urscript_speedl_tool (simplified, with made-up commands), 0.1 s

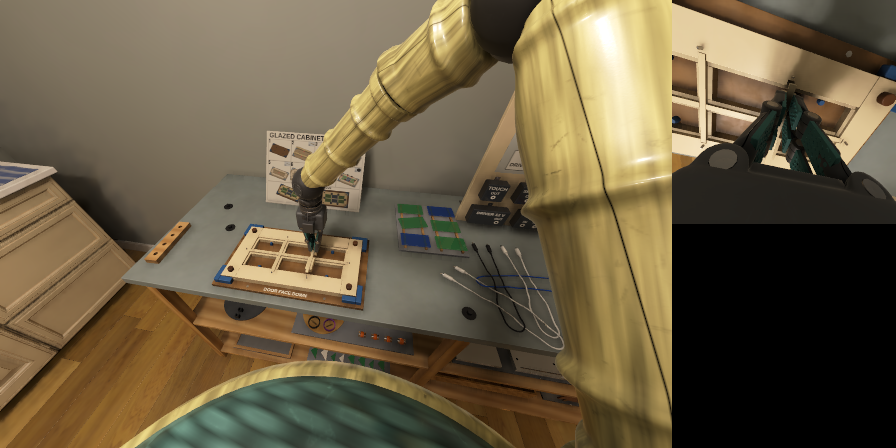R -70 549 498, 0 100 0, 99 0 -17, 7. Base. Camera 619, 0 68 73, 100 0 0

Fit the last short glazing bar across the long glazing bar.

speedl(in_tool([-0.005, 0.000, 0.016, 0.00, 0.00, 0.00]), a=5)
rq_move(254)
set_base([0.000, 0.000, 0.00])
